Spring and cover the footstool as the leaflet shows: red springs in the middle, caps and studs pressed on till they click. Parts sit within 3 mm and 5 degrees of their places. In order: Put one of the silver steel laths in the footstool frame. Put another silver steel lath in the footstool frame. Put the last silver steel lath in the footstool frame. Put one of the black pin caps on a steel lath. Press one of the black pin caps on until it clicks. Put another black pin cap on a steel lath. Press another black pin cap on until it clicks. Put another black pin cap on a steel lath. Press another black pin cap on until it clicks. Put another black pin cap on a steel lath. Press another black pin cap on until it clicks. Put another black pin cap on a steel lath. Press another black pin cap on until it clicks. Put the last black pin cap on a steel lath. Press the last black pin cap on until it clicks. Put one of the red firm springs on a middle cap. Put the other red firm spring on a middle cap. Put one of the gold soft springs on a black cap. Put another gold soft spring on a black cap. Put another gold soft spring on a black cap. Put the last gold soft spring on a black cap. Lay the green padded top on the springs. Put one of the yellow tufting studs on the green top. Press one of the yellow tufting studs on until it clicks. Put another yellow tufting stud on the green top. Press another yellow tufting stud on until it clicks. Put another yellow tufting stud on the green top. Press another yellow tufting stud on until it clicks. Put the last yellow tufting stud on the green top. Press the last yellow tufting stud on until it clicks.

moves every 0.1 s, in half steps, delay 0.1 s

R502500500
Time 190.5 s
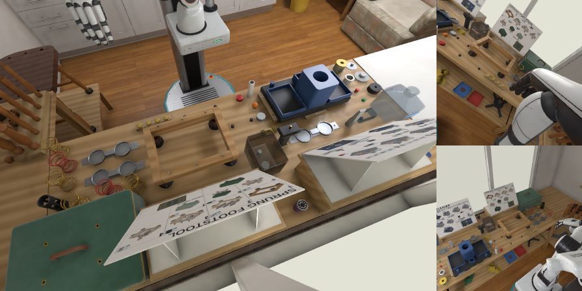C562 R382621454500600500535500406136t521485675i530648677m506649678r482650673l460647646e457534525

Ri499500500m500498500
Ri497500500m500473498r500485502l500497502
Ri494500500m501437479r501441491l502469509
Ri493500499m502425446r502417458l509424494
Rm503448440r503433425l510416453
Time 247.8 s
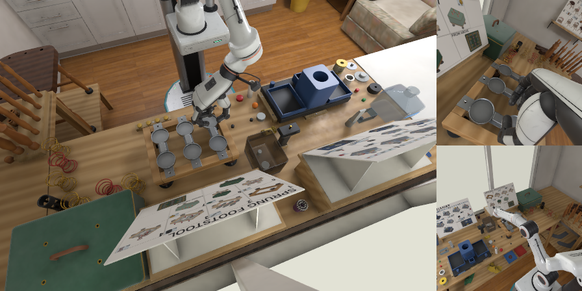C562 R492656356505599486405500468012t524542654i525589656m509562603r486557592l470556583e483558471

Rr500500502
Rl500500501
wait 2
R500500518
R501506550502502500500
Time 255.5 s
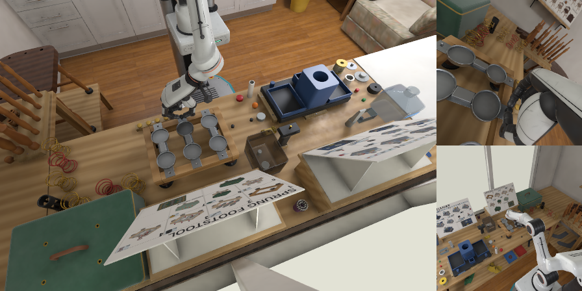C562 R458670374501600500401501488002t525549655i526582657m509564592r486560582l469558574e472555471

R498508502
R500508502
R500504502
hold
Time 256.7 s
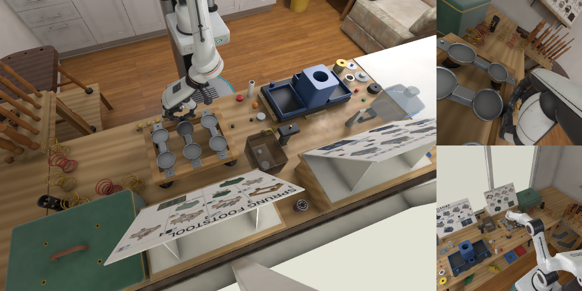C562 R458672374501600500401501488006t524547654i526584657m509564592r486560582l469558574e472556470

Rm500499508r500496505l500498505
Rm499499510r500498508
Rm499499507r500500506
Rm500500505r500501505l501500502
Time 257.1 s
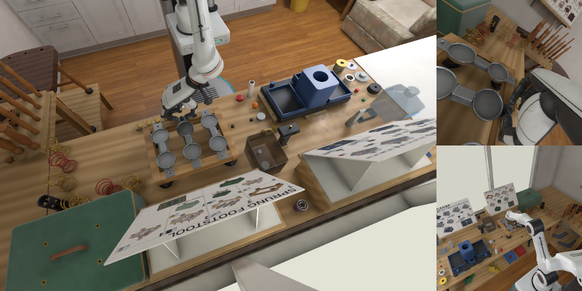C562 R458672374501600500401501488013t524542654i525591657m509562600r486556587l469556579e472556470

Rr500500503l501500502
Rr500500503l500500502
Rl500500502
Rl500500502
Rl501500502
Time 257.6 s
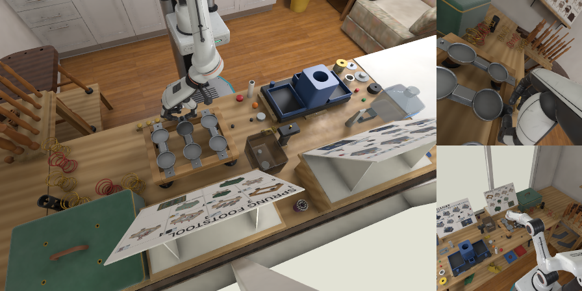C562 R458672374501600500401501488014t524542654i525591657m509562605r486557594l469556582e472556470

R500492502l501500502
R500478500
R494474501l500499501
R482482500
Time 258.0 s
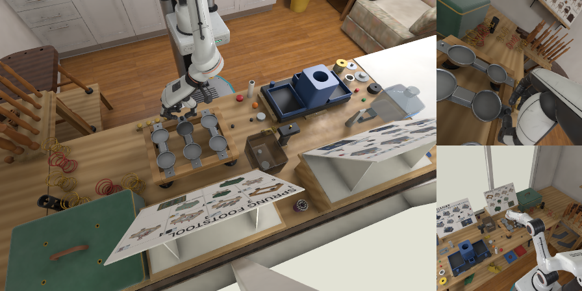C562 R458670374501600500401501488014t524542654i525591657m509562605r486557594l470556584e472555471

R474492498
R472498499498500502500
R480500500
hold
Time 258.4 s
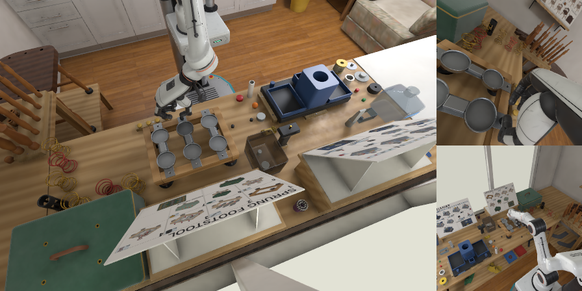C562 R453668373500600500401500488014t524542654i525591657m509562605r486557594l470555585e470554472

R498498502
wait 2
R498504502
R498512502502500500500
R498520502
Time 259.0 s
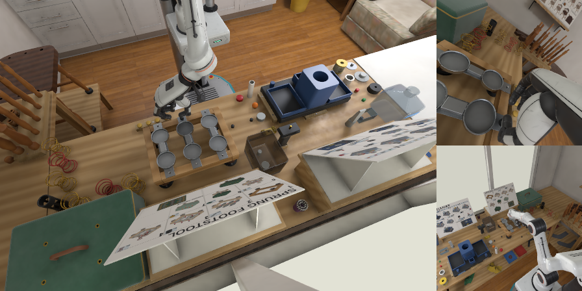C562 R452669373500600499401500488014t524542654i525591657m509562605r486557594l470555585e470554472

R500522502
R498522504
Rt501499503
R496518504
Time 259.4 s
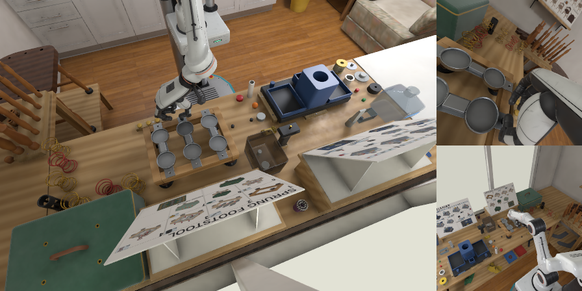C562 R453671373500600500401500487012t523543651i525591657m509562605r486557594l470555585e470555470

Rt502498505
R496520504
Rt502497506
R496520504
Rt502496507
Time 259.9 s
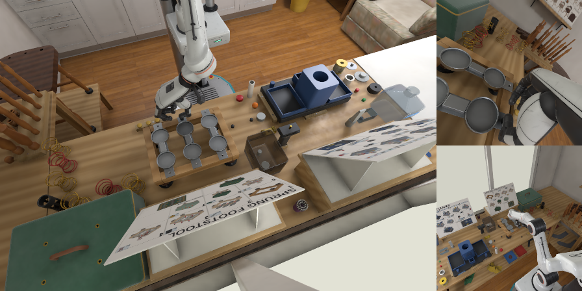C562 R453671373501600499401501487012t524544652i525591657m509562605r486557594l470555585e470555471

hold
R498494500502500502500
R498482502t503495506
R502484520498508504500
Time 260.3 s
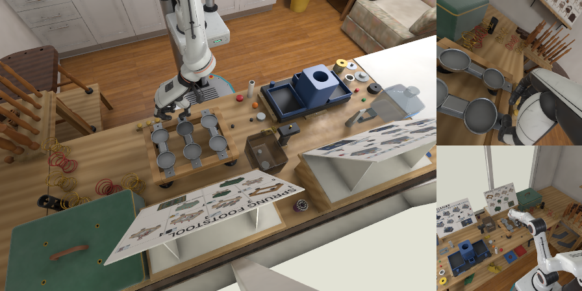C562 R452669373502600500401502487014t525541658i525591657m509562605r486557594l470555585e470555471

R507492550494522505500t500500499
R510508565492530503500t498502496
R510526565492532501500
R509542557494532503500
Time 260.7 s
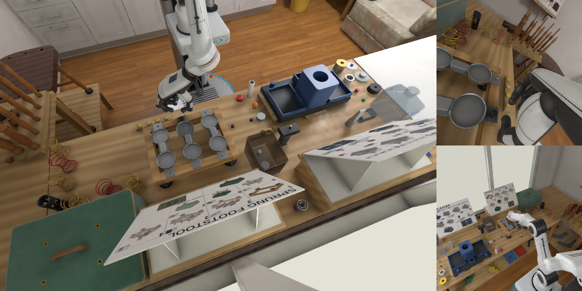C562 R454669381499600496400500501015t525541657i525591657m509562605r486557594l470555585e471552475

R508554547494532503500t500501499
R505564536494532503500
R502568526494534503500
R501564516494530503500
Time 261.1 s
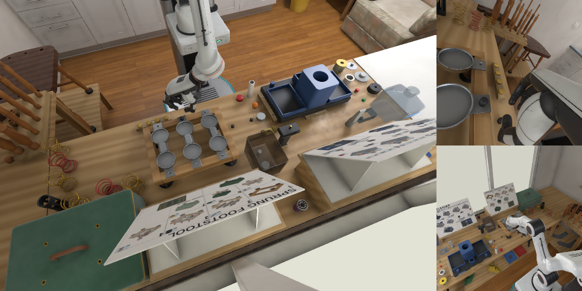C562 R455683392496599490404499529013t525542655i525591657m509562605r486557594l470555585e473554472

R501556510494526503500
R501540506496518502500
hold
hold
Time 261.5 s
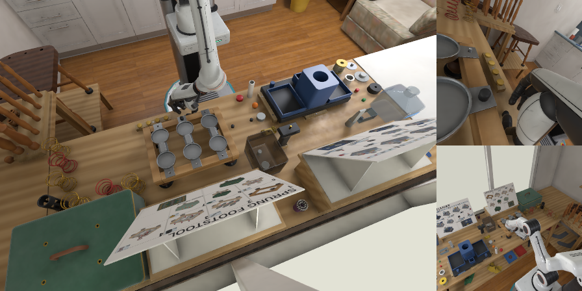C562 R456693393492599488411498545013t525543655i525591657m509562605r486557594l470555585e476562465

hold
hold
R502508500498500496500
R504516498
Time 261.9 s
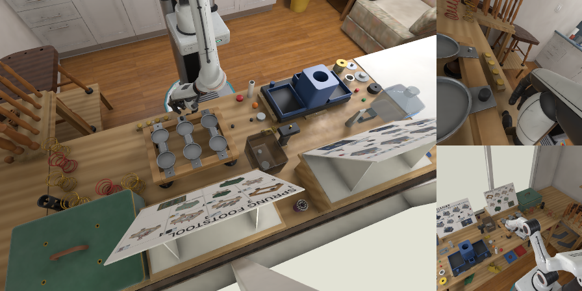C562 R456694393492599488411498545013t525543655i525591657m509562605r486557594l470555585e476562465

R502516500498498498500
R500514502
R500510502500500498500
R500506502
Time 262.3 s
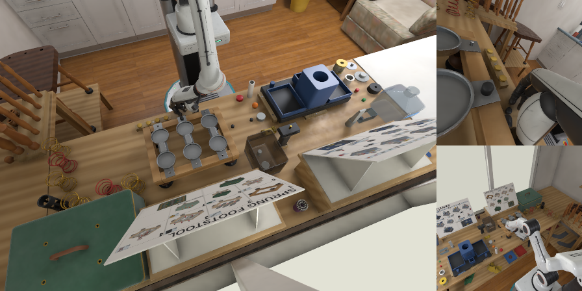C562 R456697393494599486410500544013t525543655i525591657m509562605r486557594l470555585e476563464

R498502500
R498500502
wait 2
Ri499500500
R500498502
Rt499499500
Rt499502500i500497500
Rt500505500i501495500
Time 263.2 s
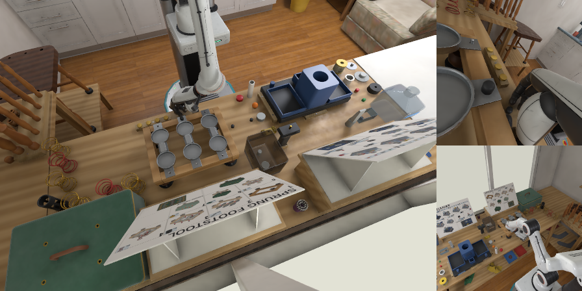C562 R456698393494599487411501545013t525543655i524591657m509562605r486557594l470555585e476563463

Ri501495500
Rt500503500i500495500
Rt500502500i500495500
Rt500502500i501495500
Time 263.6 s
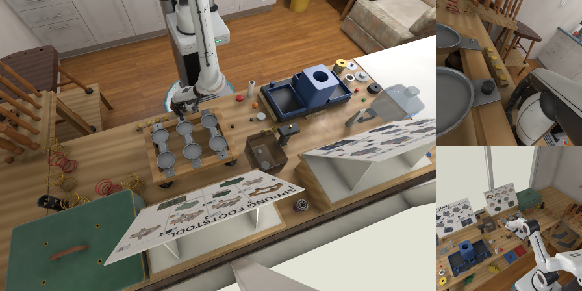C562 R456698393494599487411501545006t524547655i525586657m509562605r486557594l470555585e476563463

Rt500503500i501495500
Rt500500499i500499499
Rt500502498i500497498m500500497r500501497l501501497
Rm500500495r500500496l501501496
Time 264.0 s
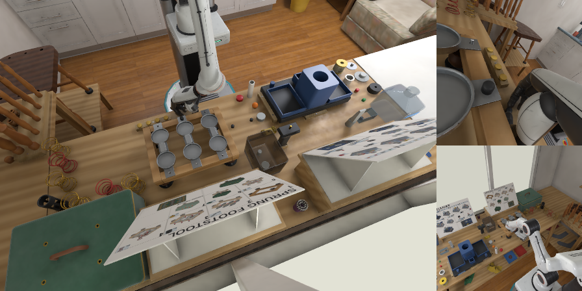C562 R456698393494599487411501545002t524548655i526582658m509562605r486557594l470555585e476563463

R498496500t501504499i501496499r500500496
R498486500m500500495r500500496l501501496
R498472502500498500500t501504499m500500496r500500496
R498452500500490500500i500496498m500500496r499500496l500501497
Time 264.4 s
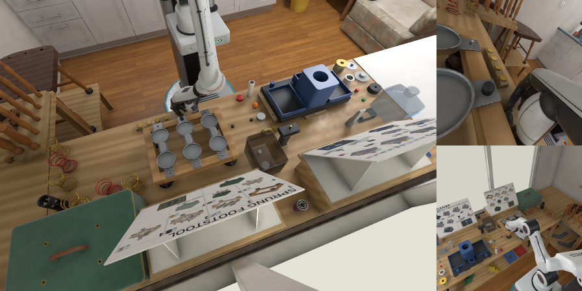C562 R456697393494599487410501545002t524548654i526581657m509562600r486557590l470556581e475563464

R496434496500482500500m500500496r499501496l500500497
R489416491500476500500
R482410482500472500500m500501497r500501497l500501498
R469416467500470500500
